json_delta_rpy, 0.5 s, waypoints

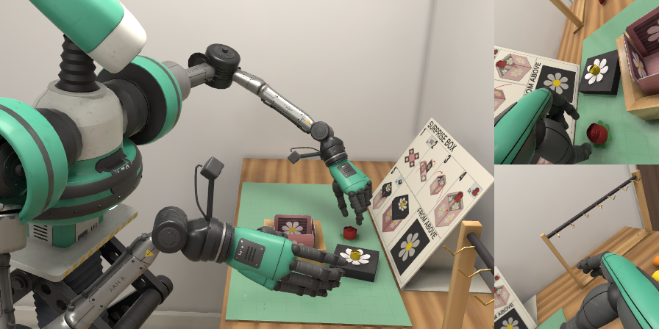R 507 -74 233, 44 80 -40, 88 -48 2, 96, tips 15 -12 123, 21 106 124, 4 106 125, -13 107 122, -28 104 102. L 519 394 66, 19 9 -98, -70 71 -7, 25, tips 15 -19 124, 15 -75 126, 7 -44 74, -10 -40 66, -21 -39 59. Camera 637 -757 654, -30 88 -37, 94 33 1

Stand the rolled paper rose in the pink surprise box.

{"right": {"position": {"x": 0.2, "y": 0.0, "z": -0.1}}, "left": {"position": {"x": 0.1, "y": 0.9, "z": -37.5}, "rotation": {"roll": 0.0, "pitch": -0.2, "yaw": 0.1}, "thumb": {"thumb_x": 0.1, "thumb_y": 0.0, "thumb_z": 0.0}, "middle": {"middle_x": 0.0, "middle_y": 0.0, "middle_z": -0.6}, "ring": {"ring_x": 0.0, "ring_y": 0.0, "ring_z": 0.1}, "little": {"little_x": 0.4, "little_y": -0.1, "little_z": -0.6}}}
